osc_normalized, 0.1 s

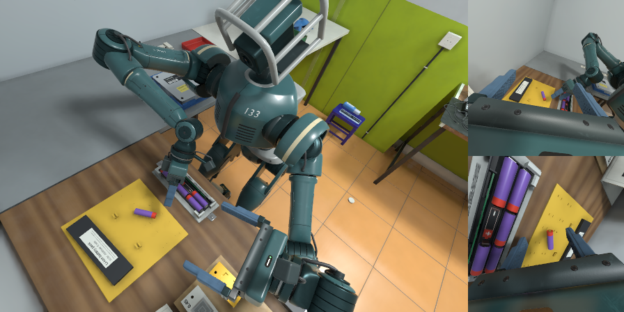R 396 34 72, 50 20 -84, 58 64 50, 74. L 453 252 306, 28 -95 -16, -96 -29 2, 110. Base. Camera 567 331 715, -52 -34 -78, -70 70 16

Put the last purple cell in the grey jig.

[0.039, -0.031, 0.001, -0.128, -0.076, 0.261, -0.34, 0.000, 0.000, 0.000, 0.000, 0.000, 0.000, -1.00, 0.000, 0.000, 0.000]
